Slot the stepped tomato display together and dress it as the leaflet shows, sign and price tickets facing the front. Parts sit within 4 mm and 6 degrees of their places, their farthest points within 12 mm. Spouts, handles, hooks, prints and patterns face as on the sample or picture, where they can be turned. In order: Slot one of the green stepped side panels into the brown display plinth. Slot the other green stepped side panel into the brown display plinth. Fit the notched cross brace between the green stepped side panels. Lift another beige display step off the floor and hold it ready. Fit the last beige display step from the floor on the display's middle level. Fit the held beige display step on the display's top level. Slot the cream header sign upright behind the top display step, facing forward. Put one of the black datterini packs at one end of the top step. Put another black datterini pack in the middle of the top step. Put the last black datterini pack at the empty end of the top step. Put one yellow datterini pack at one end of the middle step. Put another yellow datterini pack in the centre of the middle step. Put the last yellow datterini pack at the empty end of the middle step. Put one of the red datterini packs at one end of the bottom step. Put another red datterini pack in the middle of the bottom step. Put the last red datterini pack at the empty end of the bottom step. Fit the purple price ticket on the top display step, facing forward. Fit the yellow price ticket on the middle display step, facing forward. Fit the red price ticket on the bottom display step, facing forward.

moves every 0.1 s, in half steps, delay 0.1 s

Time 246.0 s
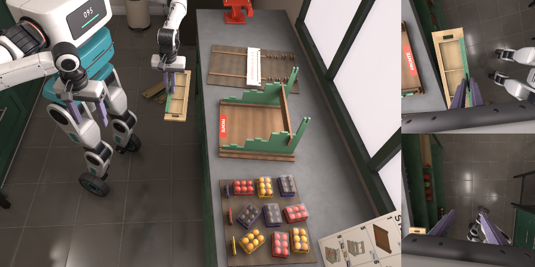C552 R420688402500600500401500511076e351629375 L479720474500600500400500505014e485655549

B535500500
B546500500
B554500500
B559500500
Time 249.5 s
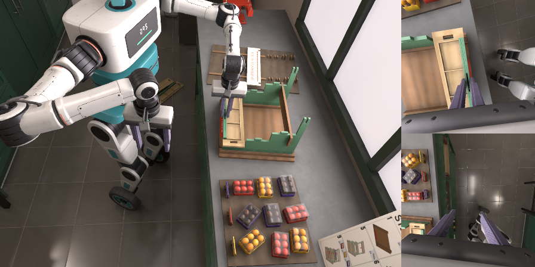C552 R472688379500600500401500511076e403629352 L537729449500600500400500505014e536659524

L500518500
L500514500
L500510500
hold
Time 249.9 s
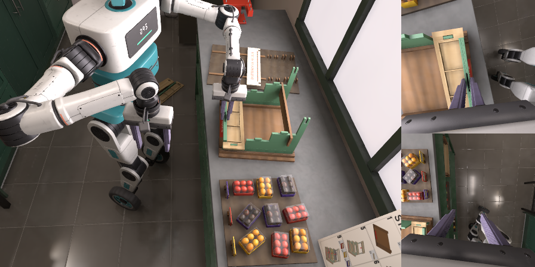C552 R472688379500600500401500511076e403629352 L537732449500600500400500505014e536661524

hold
L500502500500500500514
hold
hold
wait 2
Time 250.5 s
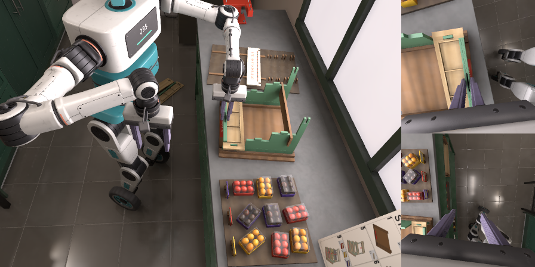C552 R472688379500600500401500511076e403629352 L537733449500600500400500505026e536661524

hold
hold
hold
L500488502
L499476508
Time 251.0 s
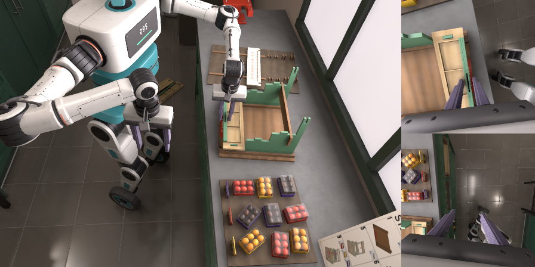C552 R472688379500600500401500511076e403629352 L537732449500600500400500505028e536661524

L499464524500502500500
L497458542500504500500
L497458566500506500500
L495466588500506500540e505480585
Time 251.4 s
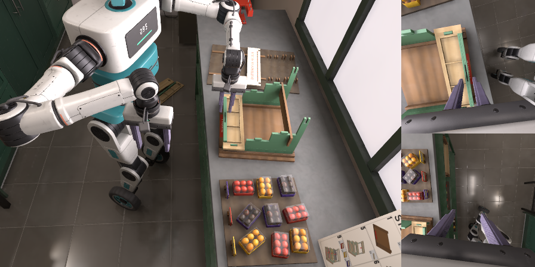C552 R472688379500600500401500511076e403629352 L537723458501600500400501508028e537657534

L495474600500506500540e499478600
L495480606502508502540
L494488608502508502540
L495492606502508502540
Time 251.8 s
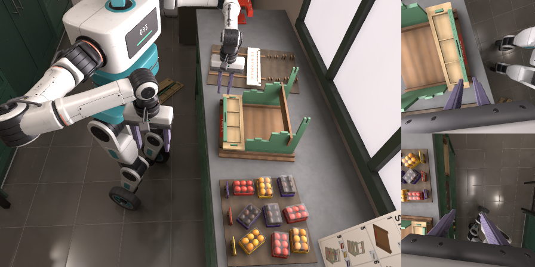C552 R472688379500600500401500511076e403629352 L536719481501600499401501513051e535654557

L496496596502508502540
L495498582502506500532
L496502558502504500500
L498502536
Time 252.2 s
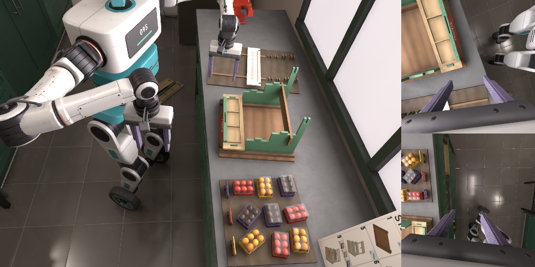C552 R472688379500600500401500511076e403629352 L535718499501600499402501518100e528653574

L500500516
hold
hold
hold
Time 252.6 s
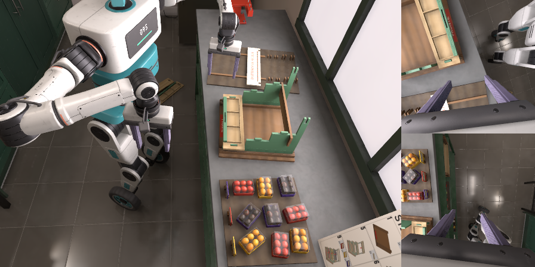C552 R472688379500600500401500511076e403629352 L535718501500600500402500518100e527653576

B499500494
B499500484
B500500472
R498500498 L500500498500502500500 B501500461
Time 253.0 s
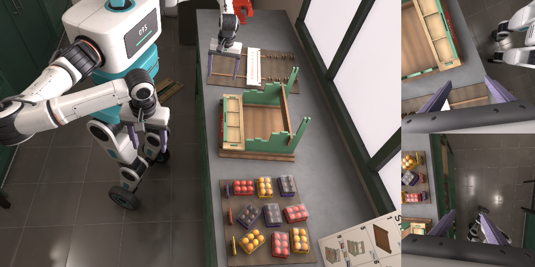C552 R467688377500600500401500515076e396629353 L535718496500600500403500523100e531653571

B500500451
B500500443
R498500500 L498500500 B500500436
B500500431
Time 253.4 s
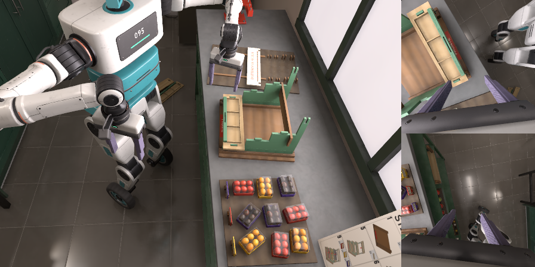C552 R447688371500600500405500532076e374630360 L535718477500600500408500540100e544653551

L500500498 B500500427
R498500500 B500500424
B500500424
B500500426
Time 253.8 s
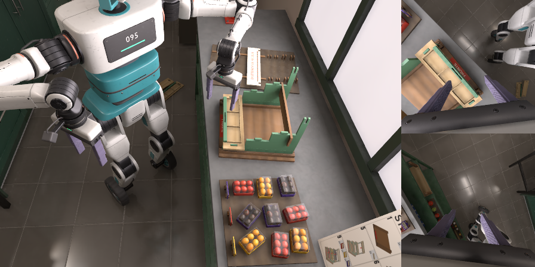C552 R419688369500600500415500553076e345630375 L529718451500600500420500560100e556653522

B500500429
B500500434
B500500441
B500500449
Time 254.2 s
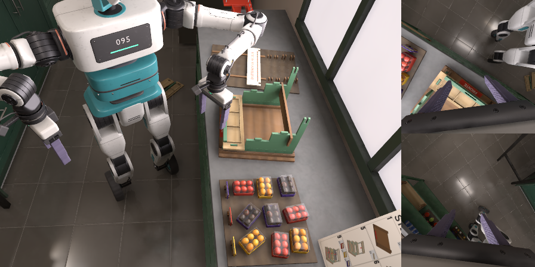C552 R395688372500600500428500569076e324630394 L520718431500600500434500575100e560653494

R503500501 B500500458
L501500502 B500500468
B500500479
B500500491
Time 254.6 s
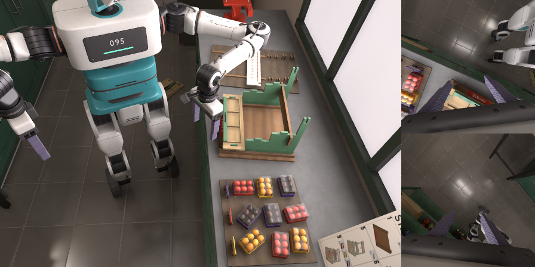C552 R384688376500600500435500576076e315630405 L514718421500600500442500581100e560653480

R502500499 L501500502 B497500499
B491500501
B483500500
B476500500
